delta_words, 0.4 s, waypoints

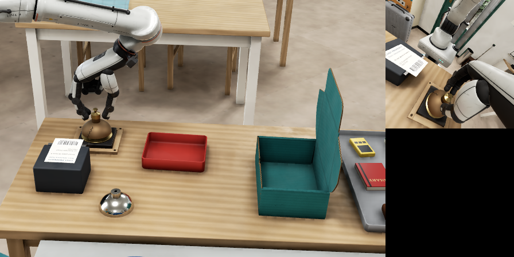R -249 790 1425, -2 100 0, -100 -2 7, 34, tips 21 39 176, 33 94 178, 9 94 178, -14 57 93, -31 55 85. Base. Camera 887, 1 51 86, 100 -3 0

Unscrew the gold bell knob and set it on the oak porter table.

R near 2 ccw 2 close 15t500508500i500492500m500490500r500500499l501500499 B500500500
